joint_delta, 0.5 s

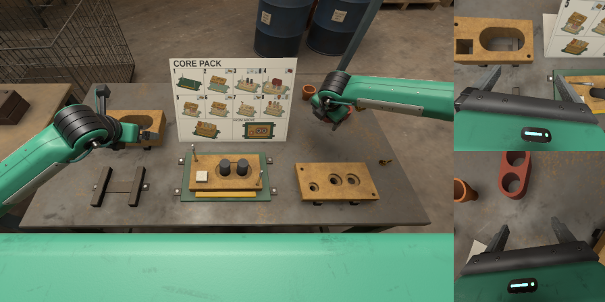R joints 84 50 -108 97 -122 73 113, 641 -364 89, 27 -30 -91, -82 -57 -5, 85. L joints 21 55 -31 134 -142 83 43, 508 271 174, 56 -10 -82, -17 -99 0, 110. Torso joints 743. Base. Head 0 57. Camera 125 0 670, 54 0 -84, 0 -100 0

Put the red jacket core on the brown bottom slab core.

R473423535223584521468504 L499501500501500500500500 B500500500 E500500
